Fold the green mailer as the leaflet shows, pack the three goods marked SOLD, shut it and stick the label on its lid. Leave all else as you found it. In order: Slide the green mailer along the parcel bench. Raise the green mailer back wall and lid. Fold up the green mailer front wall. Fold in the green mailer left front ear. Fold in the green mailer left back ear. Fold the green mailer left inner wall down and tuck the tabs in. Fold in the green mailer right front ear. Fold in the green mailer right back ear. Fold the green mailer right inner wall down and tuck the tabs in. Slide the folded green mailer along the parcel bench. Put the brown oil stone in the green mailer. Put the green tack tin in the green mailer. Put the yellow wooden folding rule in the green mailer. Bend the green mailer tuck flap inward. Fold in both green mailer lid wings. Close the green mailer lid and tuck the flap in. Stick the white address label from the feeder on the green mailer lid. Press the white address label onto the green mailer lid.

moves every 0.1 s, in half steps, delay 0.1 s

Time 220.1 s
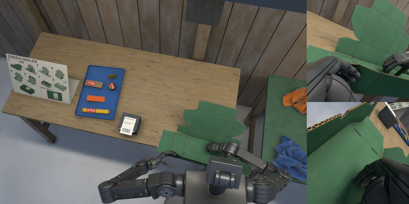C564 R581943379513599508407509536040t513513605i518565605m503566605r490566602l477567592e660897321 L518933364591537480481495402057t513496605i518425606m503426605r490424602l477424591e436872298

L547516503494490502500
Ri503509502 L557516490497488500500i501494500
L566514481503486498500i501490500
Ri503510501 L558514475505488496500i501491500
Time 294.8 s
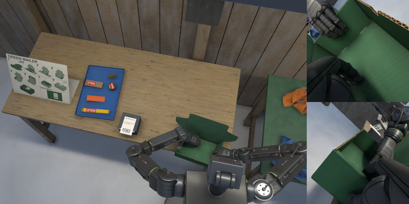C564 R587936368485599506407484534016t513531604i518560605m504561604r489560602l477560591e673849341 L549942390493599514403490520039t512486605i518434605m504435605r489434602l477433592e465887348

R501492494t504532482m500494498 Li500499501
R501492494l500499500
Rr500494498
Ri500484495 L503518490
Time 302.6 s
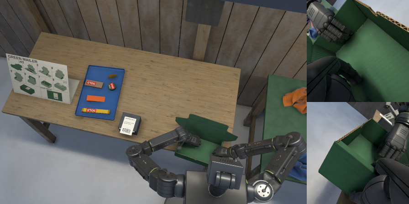C564 R588941369496600492406499534006t514535604i518553604m503555604r490554602l477556592e664844351 L549942390492599515403489521035t513484604i517436605m504435605r489435602l477434592e465888348

R503496488t500499500i500502500m500503500r500503500l500503500 L501442492i501500500
R503490483496500501500t499499500i500503500m500503500r500503500l500503500e462478530 L492418486
R504488482t499494500i500506500m500505500r500505500l500504500e462476530 L479396481500502500500i500501500
R503494483t499488501i500506501m500504501r500503500e461482531 L459392478498506497500
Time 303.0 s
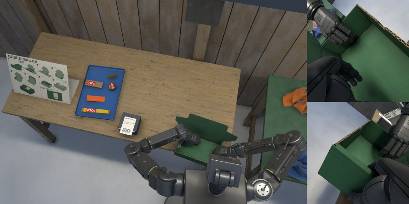C564 R588939369497599491406500534012t513533604i518557604m503558604r490557602l477559592e664842351 L547933390490598515403488520037t512485605i518436605m504436605r489435602l477434592e463885349

Rm500502501r500501500e456480538 L440402479490512493500
Rt500492500i500501500m500499501 L420440482481524487500e471456501
Rt500496500i500498500m500497501 L412472488475530483500e475454503
Ri500497500 L433492487479526485500e494470512
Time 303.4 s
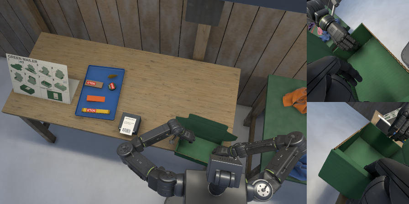C564 R588938368496599491406500534027t513522604i518561605m503560605r490559602l477561592e665841350 L536920389495600508404493526036t512485605i518436606m504436605r489435602l477434592e455876347

Rm500499500 L466496488
L495496484496510495500
hold
hold
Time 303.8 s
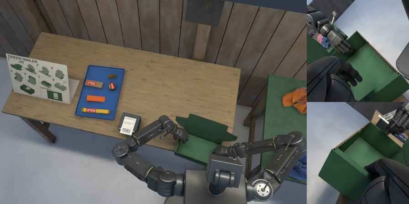C564 R588938368496599490406500534026t512520604i518559605m503559605r490559602l477561592e665841350 L528920390500600500405500532036t512485605i518436606m504436605r489436602l477434592e450870344

hold
R501510487497500500500e452490540
R499510486e457496536
R497510482496498501500e460500534
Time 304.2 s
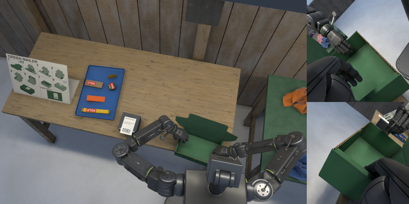C564 R588938368496599490406500534026t512520604i518559605m503559605r490559602l477561592e665842350 L528920390500600500405500532036t512485605i518436606m504436605r489436602l477434592e449870344

R495510479e463500534
R491510474e460502537
R488510474500494503500e464506536 L511494482e538512534
R489512478506490501500e471516529
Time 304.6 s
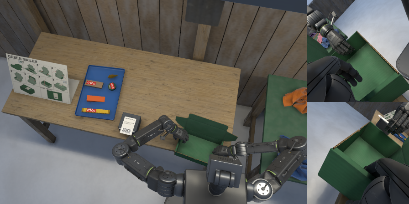C564 R588938369496599490406500534026t512520604i518559605m503559605r490559602l477561592e669846346 L528920390500600500405500532036t512485605i518436606m504436605r489436602l477434592e449870344

R494512485509490498500e482530516
R495510486509492498500e488542507
R495508489509492498500e488552501
R498508491508494497500e491558494
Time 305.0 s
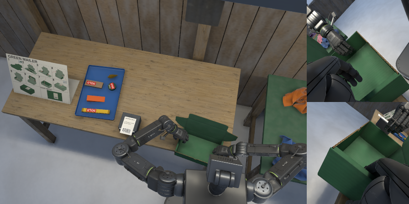C564 R588938369496599489406500534026t512520604i518559605m503559605r490559602l477561592e673855339 L528920390500600500405500532036t512485605i518436606m504436605r489436602l477434592e449870344

R501508492508496497500e489566488
R504508492505498496500e488570484
R504506492503500498500e484574482 L511494482
Rt500505500i500495500m500495500r500495501l500495500e480564490 L512500486502508499500t500494500i500506500m500505500r500505500l500506500
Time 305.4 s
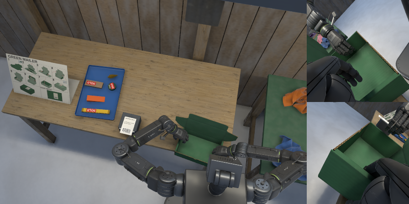C564 R588938368496599490406500534026t512520604i518559605m503559605r490559602l477561592e676864332 L528920390500600500405500532036t512485605i518436606m504436605r489436602l477434592e449870344

R501504492i500491500r500491501 L513510491502510499500t500488500i500512500m500511500r500511500l500511500
R500504493503500498500t500505500i500496500m500495500r500495500l500495500 L514526495t500488500i500513500m500512500r500511500l500512500
R500506493503502498500t500504500i500501500m500495500r500495500l500494500 L514542492t500495500i500507500r500510500l500505500
R499508496505502496500t500504500m500495500 L513552488t500496500i500504500m500505500r500505500l500505500
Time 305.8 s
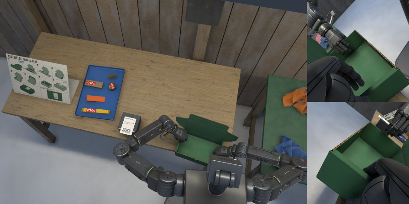C564 R588938369496600491406499534015t513525605i518553605m503554605r490552602l477556592e676871327 L528923391500600500406500534014t512474605i518448606m504447605r489446602l477445592e451871345

R501510494t500504499i499497500m500499500r500498500 L511560485t500496499i500504499m500501500r500503500
R500510493503500498500t501514495i499489497m500497498r500497500l500497500 L511560485502506499500t501487496i499508497m500503499
R500512493503500498500t503524489i499483495m500495497r500496500l500496500 L512556486500506500500t502481492i499512495m500504497r500506500l500506500
R501512494505500496500m500494497r500495498 L512546486496506501500t502487495i499509497m500503498r500505500
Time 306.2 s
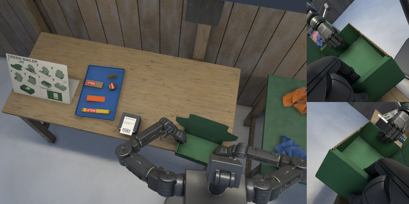C564 R588938369497600493406499535006t513532603i517550604m503550605r489550603l476551592e676872327 L529933391500600499406500535006t513469604i517451605m504450605r489450602l477448592e453875345

R501512494r501494497 L514534485496506501500t501489496r501502499
Rl501497499 L514522485496506501500t501485494i500510496m500503499r501505498
Rt502518492r501495498 Lt502484494i500511496r501504498
R502512506500500497500t502517493i499490497m501496499r500496499 L514504492i500510496m500502500r500502499
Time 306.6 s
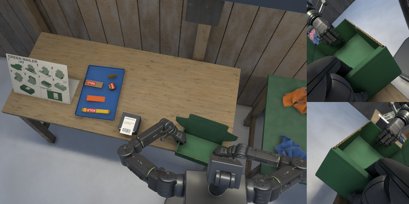C564 R588938369498600495406499534004t513532603i518549605m503549604r490549602l477549592e676873326 L529938391499600496406501535004t513469603i518452605m504451604r490452602l477452592e455878346

R506510525500496497500t501515494i500492497m500497499r500497499 L517502503502502499500t501485494
R509510553500494497500t501513495l500499500 L520500520503500498500
R514510577500490497500t500511496i500494498m500498500 L523496538503496498500t501487495i499509497
R516510593502488499500t500510496i499495498m500499500 L527494547502496496500t500488495i499508497
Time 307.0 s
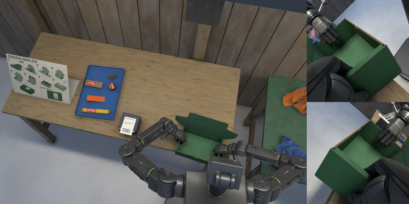C564 R588939374498600495405500532005t513531603i518548604m503549604r489549602l477549592e675872329 L529938394499600496406500533004t514469603i518452605m504451604r489451602l477452592e456878347

R513506599500486500500i499496499l500498499 L531492552502496496500t500488496r500501500
R509504590500484500500 L533490548504496495500t500489496
R504500576501486502500t500514495i500494498 L536488538505498496500
R500498554501488502500t501515494m500498499 L535488521i499507498m500501499
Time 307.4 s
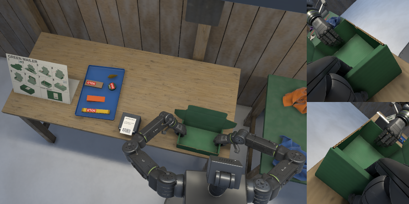C564 R590939390499600495403500524005t513531603i517548605m503549604r490548602l477548592e670871336 L530938405500600495403501526005t514469603i518452605m504451604r489451602l477452592e461879352

R496500528l501500500 Lr500502499
Rt500514495
Rl500499500 Lt500487496i499509497
Rt500514495i499493497l499499500 L533486474505512494500t500487495m500502499
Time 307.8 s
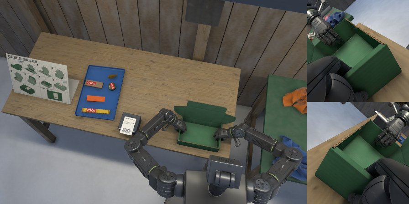C564 R591939397498600495402500522005t513532603i518549605m503549604r490549602l477549592e667871340 L530939410499600495403500523005t514469603i518451605m504451604r489451602l477452592e464879354

Rt500513495 Lt500487495m500503499
Rt500510496i500494498m500498499r500497499l500499500 Lt500490497i500507498m500502500r501501500
R489498485t500503499i500498500m500499500r500499500 L534484475t500497499i500503499m500501500r500501500l500501500
R489494485t500499500i500501500m500501500r500501500l500501500 L534480475t500501500i500499500m500499500r500499500l500499500
R489488485t500499500i500501500r500501500 L533474474t500501500i500499500m500498500
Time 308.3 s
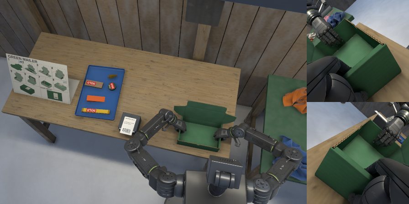C564 R591939397499600495402500522005t513531603i518549605m503550604r489549602l477549592e667871340 L530939410499600495402500522005t514469603i517451605m504450604r489451602l477452592e464879354

R491478484t500498500i500502500m500502500r500502500l500502500 L531462472t500502500i500498500m500498500r500498500l500498500
R490456483t500498500i500502500m500503500r500503500l500502500 L530442470t500502500i500498500m500497500r500497500l500498500e538480539
R490432480503496500500t500494500i500506500m500506500r500507500l500507500 L531420465506512495500t500506500i500493499m500494500r500496499l500493500e531468542
R489408475507492500500t500490501i500510500m500509500r501507499l500510500 L530396460509510496500t499510501i500489499m500490500r500490499l500486499
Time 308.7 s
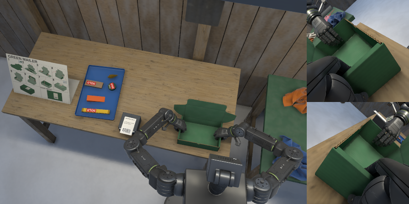C564 R592937398499600495403500522011t513529603i518552605m503553605r489553603l477552592e668870340 L529937411499600495402500522010t514471603i517448606m504448604r489448602l477449592e463877354

R491394472512490499500i500509500r500508499l501510499 L527382453514510495500t499509501m500492501r500491500l500489499
R500388453t499494501i500505500r500505500l500507499e500462517 L511378440512510496500i500496500m500496501
R507392435507492500500i500501500l500502500e508460507 L495384432t500503501e489460508
R504422438t500498500 L494414438505512496500t500502500e499470513
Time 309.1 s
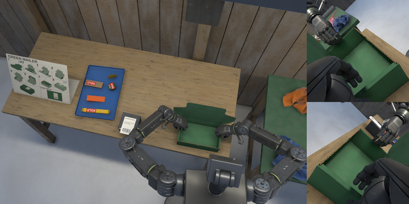C564 R593922397500600499402500522029t513520604i518561605m503561605r490561602l478563592e672863338 L528922409499600499402500519029t513480604i517438605m504438605r489439602l477437591e457869353

R497456452t500499500 L505448449
hold
hold
hold
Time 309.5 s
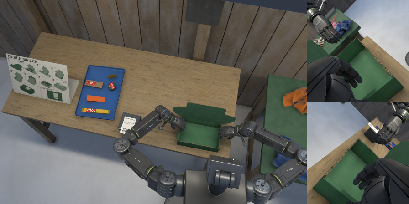C564 R595912391500600501402500521031t513518604i518561605m503561605r490562602l477563592e676858334 L525912405500600501402500520031t513482604i517439605m504439605r489438602l477437591e451863350

L520492470
hold
hold
R493498480 L521490472
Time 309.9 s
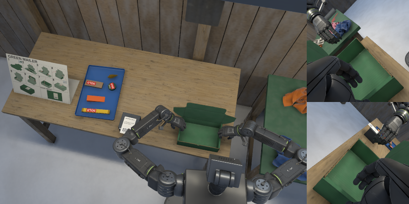C564 R595912392500600500402500521031t513518604i518561605m503561605r490562602l477563592e676858334 L525912405500600500402500520031t513482604i517439605m504439605r489438602l477437591e451863350

R491490482e468506541 L521482472e544508540
R490474480500494500500e466492542 L521468472e544492540
R490454480e468474544 L522448469e543474538
R489438478e469462542 L524432468e544462540
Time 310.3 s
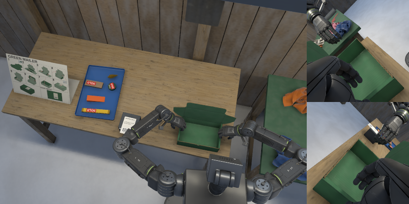C564 R595911392500600500402500521031t513518604i518561605m503561605r490562602l477563592e676857334 L525911405500600500402500520031t513482604i517439605m504439605r489438602l477437591e451862350

R488432477e469458542 L525424467503512498500e544458540
R488434477e469458542 L525426467e544458540
R488438477e469460542 L525432467e544460540
R488444477e468462544 L525438467e544462540
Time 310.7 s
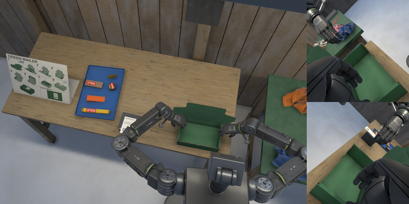C564 R595901391500600500402500521031t513518604i518561605m503561605r490562602l477563592e677848334 L525901405500600500402500520031t513482604i517439605m504439605r489438602l477437591e451853349

R488446474501492502500e468464544 L524440465e544464540
R487450472e466466542 L524444465503514498500e547468540
R487462472e465472543 L526454464e547474540
L526470464
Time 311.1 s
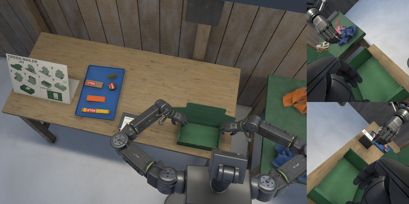C564 R595892391500600500402500521031t513518604i518561605m503561605r490562602l477563592e677839333 L525892405500600500402500520031t513482604i517439605m504439605r489438602l477437591e451845349

R487490475
hold
hold
hold
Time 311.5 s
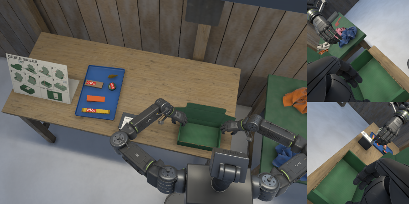C564 R594890391500600500402500520031t513518604i518561605m503561605r490562602l477563592e677836333 L525890405500600500402500520031t513482604i517439605m504439605r489438602l477437591e451841349

hold
hold
L530484466504514495500
L540476466508514487500
L557460466510514473500e540510538
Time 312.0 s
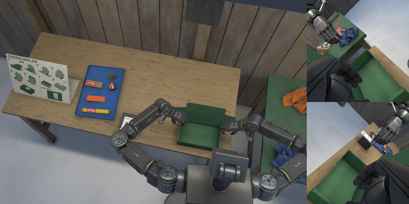C564 R595890391500600500402500521031t513518604i518561605m503561605r490562602l477563592e677836333 L525890405501600500402501520031t513482604i517439605m504439605r489438602l477437591e451841349

L574438466514514458500e536506536
L589414469517512443500e537506537
L600388474522508429500e531504532
L602360480527500418500e530506530
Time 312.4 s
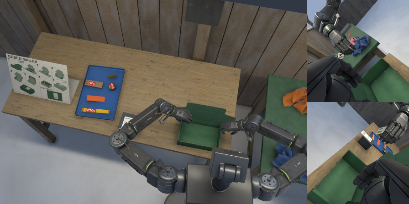C564 R595890391500600500402500521031t513518604i518561605m503561605r490562602l477563592e677836333 L534881406524597507405522521031t513482604i517439605m504439605r489438602l477437591e450840348

L596336489529488411500e526502528
L580318501530476409500e525504527
L555310517526460411500e521500525
L525316531521446420500e519502523
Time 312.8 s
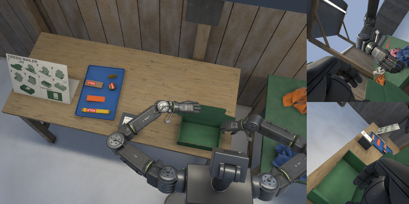C564 R595890391500600500402500520031t513518604i518561605m503561605r490562602l477563592e677836333 L547856412562573527422560517031t513482604i517439605m504439605r489438602l477437591e447837346

L495340544510432433500e518504521
L470378547493424450500e518506521
L450428544478422469500e515500521
L441478528461426491500e513494521
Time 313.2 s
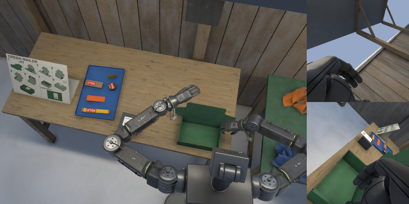C564 R595890391500600500402500520031t513518604i518561605m503561605r490562602l477563592e677836333 L543831426566549557445583491031t513482604i517439605m504439605r489438602l477437591e444834343

L438526503449436512500e514490522
L444564471437452529500e510484520
L455588436431470541500e511484522
L466598403427488549500e513486525
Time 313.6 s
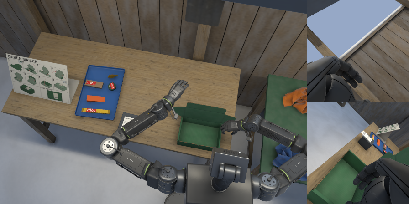C564 R594890391500600500402500520031t513518604i518561605m503561605r490562602l477563592e677836333 L529835431539569561453572449031t513482604i517439605m504439605r489438602l477437591e441832339

L478594375427506553500e516494528
L486584359431520551500e518498531
R487496475 L491568355439530545500e519504533
L495552362446536537500
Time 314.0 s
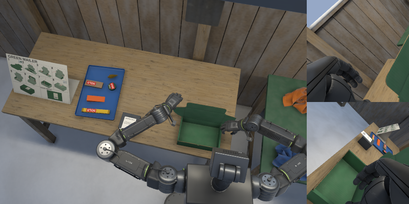C564 R594890391500600500402500520031t513518604i518561605m503561605r490562602l477563592e677836333 L521851415515595529440532427031t513482604i517439605m504439605r489438602l477437591e438828334

L498534375457536529500
L501520397467532522500
L506510424481524514500
L510504450490516507500
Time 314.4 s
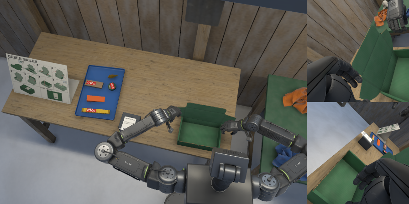C564 R594890391500600500402500520031t513518604i518561605m503561605r490562602l477563592e677836334 L518858399502600503427504432031t513482604i517439605m504439605r489438602l477437591e437826332

hold
hold
hold
hold
hold
